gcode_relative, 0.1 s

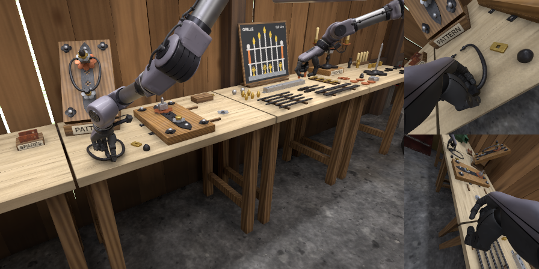R 230 -299 1032, 0 0 -100, 62 78 0, 7, tips 15 31 109, 22 61 110, 5 44 74, -11 40 66, -27 37 60. L 356 587 838, -15 -1 -99, -99 -2 15, 29, tips 15 -25 124, 22 -69 125, 5 -68 126, -11 -40 66, -27 -38 59. Base. Camera -548 732 1323, 77 -46 -43, -52 -85 -3

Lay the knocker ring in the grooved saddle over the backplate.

T1 G91 G1 X0.0 Y0.0 Z0.0 A0.0 B0.0 C0.0 S6.3
T2 G91 G1 X0.0 Y0.0 Z0.0 A0.0 B0.0 C0.0 S20.5
T2 M100 (index) -0.1 1.5 0.0
T2 M100 (middle) 0.0 2.5 0.0
